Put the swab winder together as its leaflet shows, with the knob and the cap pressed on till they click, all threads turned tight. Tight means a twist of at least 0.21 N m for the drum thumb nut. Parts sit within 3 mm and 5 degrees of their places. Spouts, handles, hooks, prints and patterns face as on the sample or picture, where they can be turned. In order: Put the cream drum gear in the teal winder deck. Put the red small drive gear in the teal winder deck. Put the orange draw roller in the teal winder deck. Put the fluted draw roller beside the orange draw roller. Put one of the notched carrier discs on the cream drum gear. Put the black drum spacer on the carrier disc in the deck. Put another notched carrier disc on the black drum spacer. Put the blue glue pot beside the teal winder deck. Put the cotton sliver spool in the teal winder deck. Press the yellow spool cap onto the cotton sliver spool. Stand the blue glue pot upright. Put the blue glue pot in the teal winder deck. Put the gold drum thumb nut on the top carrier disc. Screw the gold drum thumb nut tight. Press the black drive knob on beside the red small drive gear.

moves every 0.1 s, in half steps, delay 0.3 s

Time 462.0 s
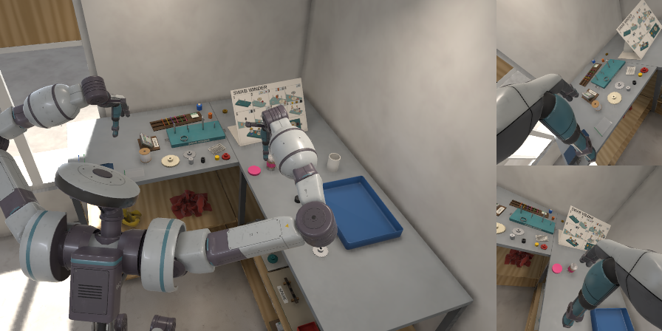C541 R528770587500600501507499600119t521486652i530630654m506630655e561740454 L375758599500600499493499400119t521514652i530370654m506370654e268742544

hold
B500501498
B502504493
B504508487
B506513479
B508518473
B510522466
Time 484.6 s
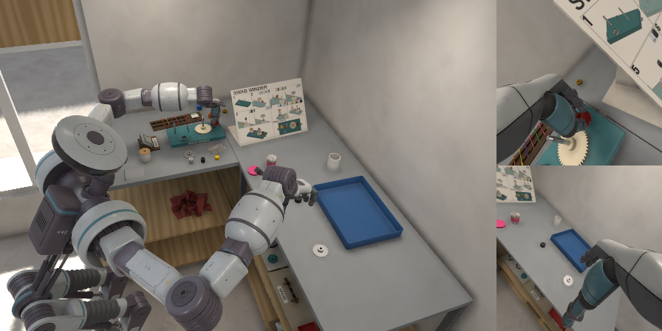C541 R551770499500600501578499563119t521486652i530630654m506630655e475740384 L464830715500600502485502401011t521459653i533428655m509427654e345778666

L500512500
L500512500
L500512500
L500512500
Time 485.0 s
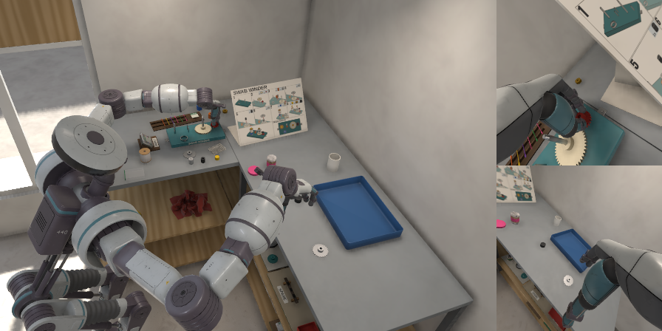C541 R551770499500600501578499563119t521486652i530630654m506630655e475740384 L464833715500600502485502401011t521459653i533428655m509427654e345779666

L500512500
L500512500e500498500
L500510500
hold
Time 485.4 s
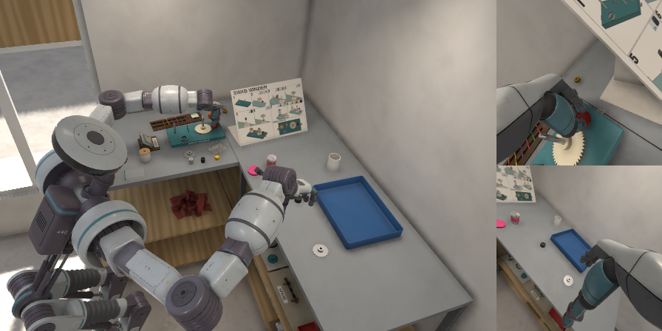C541 R551770499500600501578499563119t521486652i530630654m506630655e475740384 L464835715500600502485502401011t521459653i533428655m509427654e345780666

L500504500
hold
hold
Lt500492498i500504499
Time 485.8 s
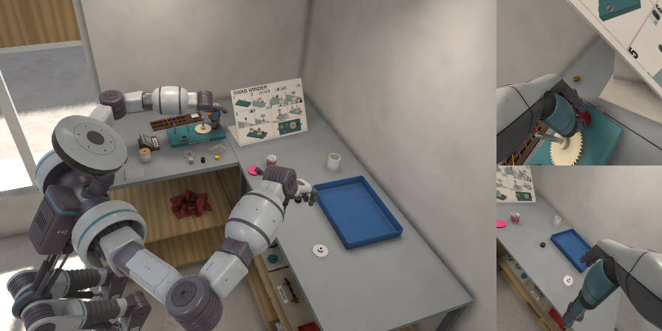C541 R551770499500600501578499563119t521486652i530630654m506630655e475740384 L464837715500600502485502401011t521459653i533428655m509427654e345780666

Lt500497499i500501499m500502499
Lt500501500i500499500m500499500
hold
Lt500501500i500499500m500499500
Lt500501500i500499500m500499500
Lt500503500i500497500m500497500
Lt500504500i499496500m500496500
Lt500502500
Li500497500m500497500
L500496500
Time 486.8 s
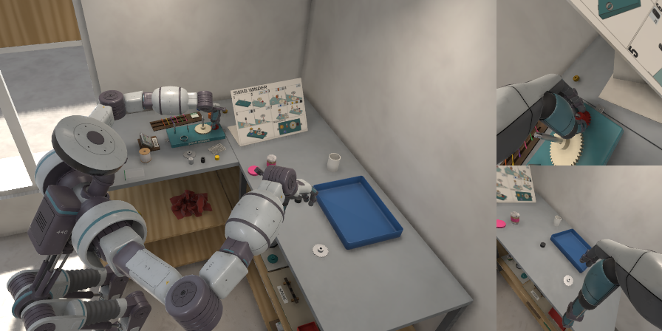C541 R551770499500600501578499563119t521486652i530630654m506630655e475740384 L464837715500600502485502401018t521462653i534425654m509424654e345780666

L500476500
L499456506500504500500t500502500i500497500m500498500
L492450529500512500500m500497500
L484458558498518501500
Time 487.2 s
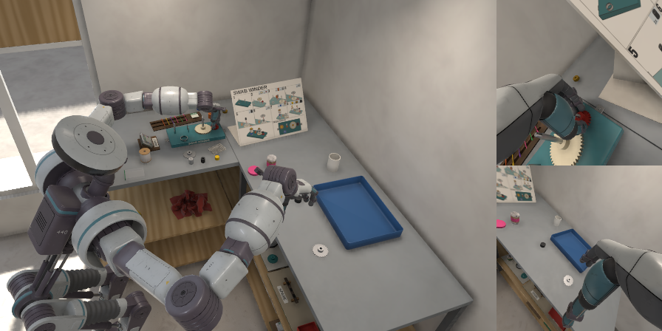C541 R551770499500600501578499563119t521486652i530630654m506630655e475740384 L464837715500600502485502401023t521464653i533421654m509421654e345780666

L477478588497524500500e478488501
L473496603497528500500
L470514609499530498500
L473528599499528498500
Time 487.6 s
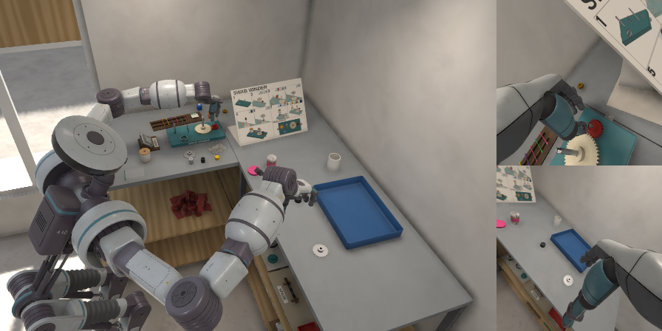C541 R551770499500600501578499563119t521486652i530630654m506630655e475740384 L462828723499600501476501403027t521465653i533419654m509418654e343777667

L478538577499524498500
L488540550502518499500
L494528525502510499500
hold
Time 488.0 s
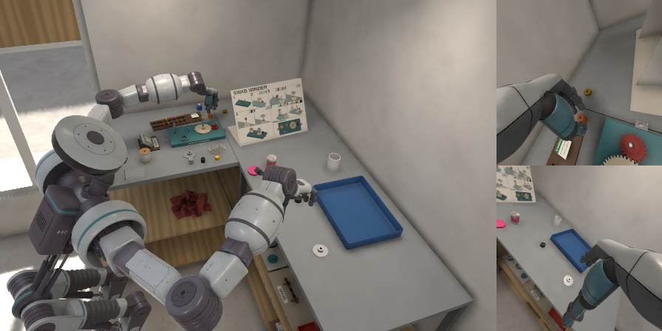C541 R551770499500600501578499563119t521486652i530630654m506630655e475740384 L456831743499600499457499410027t521465653i533418654m509418654e342779667

hold
hold
L500512500
L502522499
